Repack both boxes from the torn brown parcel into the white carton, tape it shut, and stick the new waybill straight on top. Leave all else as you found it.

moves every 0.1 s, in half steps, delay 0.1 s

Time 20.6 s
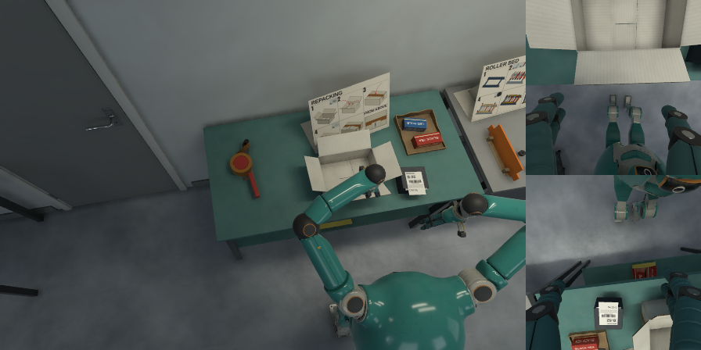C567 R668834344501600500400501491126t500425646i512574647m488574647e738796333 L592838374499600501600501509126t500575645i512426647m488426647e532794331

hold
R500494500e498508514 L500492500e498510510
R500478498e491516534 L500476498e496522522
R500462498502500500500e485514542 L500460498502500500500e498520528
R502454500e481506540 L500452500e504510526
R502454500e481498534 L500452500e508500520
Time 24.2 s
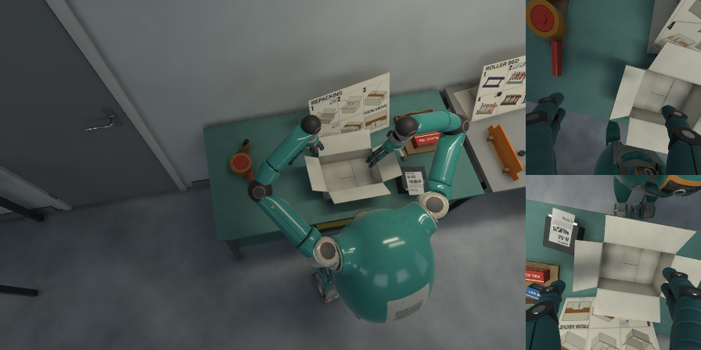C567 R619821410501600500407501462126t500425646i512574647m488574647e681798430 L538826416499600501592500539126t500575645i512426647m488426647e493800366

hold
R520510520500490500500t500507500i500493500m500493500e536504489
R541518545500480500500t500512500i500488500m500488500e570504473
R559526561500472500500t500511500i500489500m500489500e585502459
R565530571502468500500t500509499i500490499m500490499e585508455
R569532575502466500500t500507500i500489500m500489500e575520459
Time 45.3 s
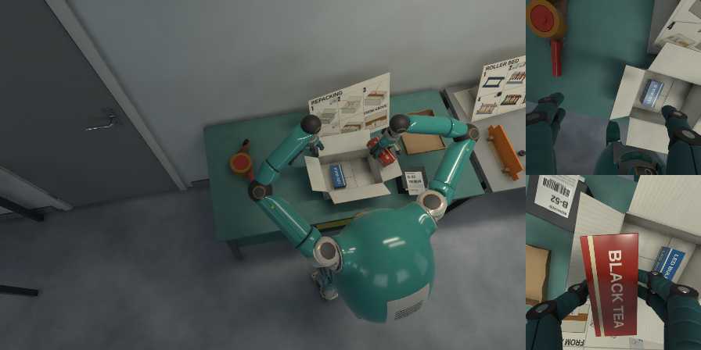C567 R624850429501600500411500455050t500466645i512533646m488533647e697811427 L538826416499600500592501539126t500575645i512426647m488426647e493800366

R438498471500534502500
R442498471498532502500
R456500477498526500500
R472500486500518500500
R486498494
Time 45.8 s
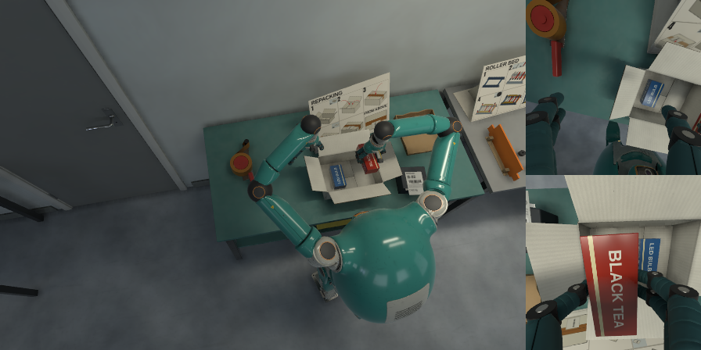C567 R609850422501600500402501482050t500466645i512533646m488533647e681809434 L538826416499600500592501539126t500575645i512426647m488426647e493800366

hold
hold
hold
R502524500
R502552502500498500500
R502574502500496500500
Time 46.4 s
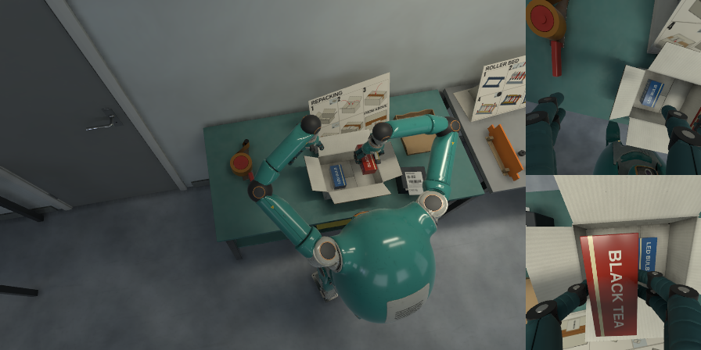C567 R608852421500600500401500484050t500466645i512533646m488533647e680810434 L538826416499600501592500539126t500575645i512426647m488426647e492800366

R500586502
R500590502
R500590500e504538502
R500586500
R500576500
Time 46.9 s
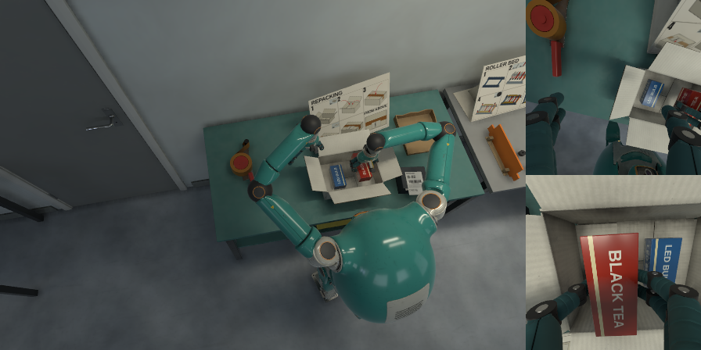C567 R608875422500600500402500482050t500466645i512533646m488533647e682821436 L538826416499600501592500539126t500575645i512426647m488426647e492800366

R500558500
R500538500
R500528500
R500524500
R500512500
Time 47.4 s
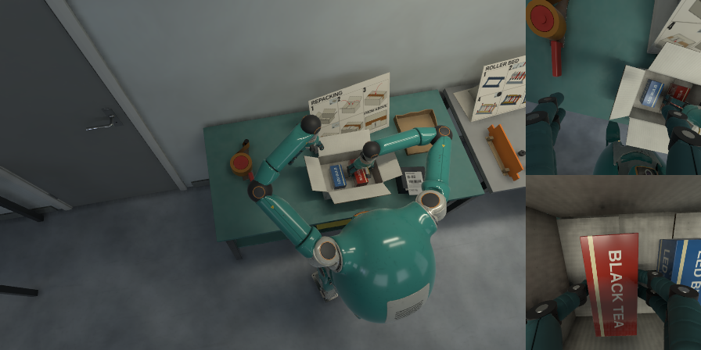C567 R608890422500600500402500482050t500466645i512533646m488533647e682829436 L538826416499600501592500539126t500575645i512426647m488426647e492800366

R500502500
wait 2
R500502500t500507499i500495499m500494499
Rt500499500i500499500m500499500
Rt500498500i500501500m500501500
Rt500497500i500503500m500503500
Rt500497500i500504500m500504500
Rt500493500i500508500m500508500
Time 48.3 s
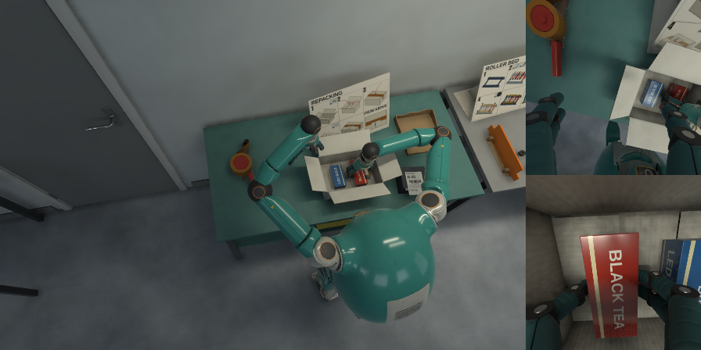C567 R608892421500600500402500482054t500464645i512535646m488535647e682830436 L538826416499600500592500539126t500575645i512426647m488426647e492800366

Ri500506500m500506500
hold
hold
hold
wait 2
R500474506
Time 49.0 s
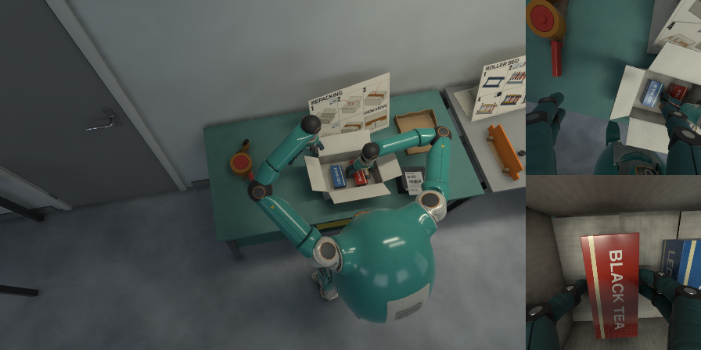C567 R608892421500600500402500482067t500457645i512542646m488542647e682830436 L538826416499600501592500539126t500575645i512426647m488426647e492800366

R498450516
R493452538
R489468558
R487484566
R489494562
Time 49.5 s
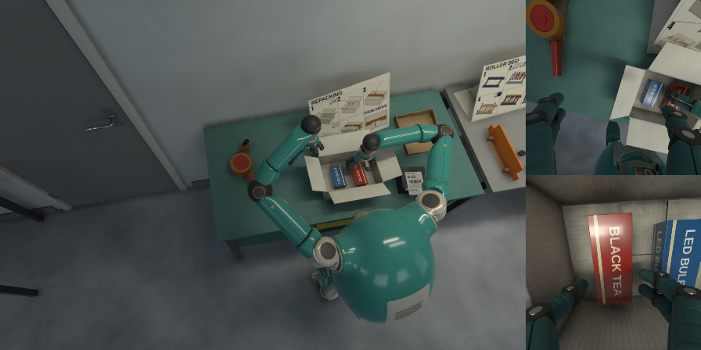C567 R607883429500600500402500482068t500457645i512542646m488542647e682826436 L538826416499600501592500539126t500575645i512426647m488426647e492800366

R491498548
R493500536
R494500530
R496496526
R500476508e500482500
